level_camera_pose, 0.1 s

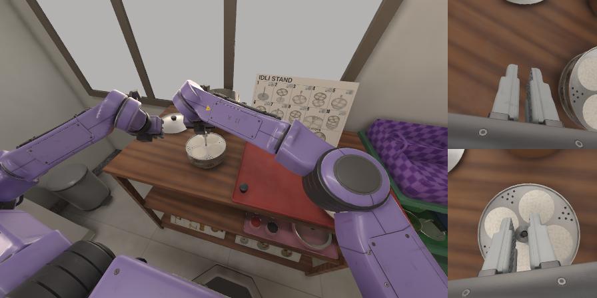R -74 349 453, 1 84 55, 100 0 -1, 18. L -242 352 428, -2 81 59, 100 0 4, 14. Base. Head 17 45. Camera 1286, 0 71 71, 100 0 0
R482587363501584555600500499018 L439588357498581559600500504014 B500500500 E500500

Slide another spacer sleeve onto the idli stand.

R482588363501584555600500499000
